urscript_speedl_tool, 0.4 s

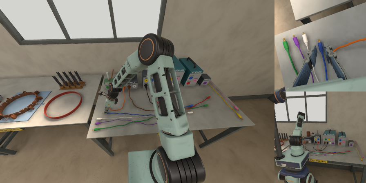R -256 649 413, -42 91 -2, -2 1 100, 25. Base. Head -4 46. Camera 1481, 0 72 70, 100 0 0

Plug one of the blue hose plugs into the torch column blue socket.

speedl(in_tool([-0.025, -0.002, 0.055, 0.00, 0.00, 0.00]), a=5)
rq_move(208)
set_base([0.000, 0.000, 0.000])
set_head([0.00, 0.00])
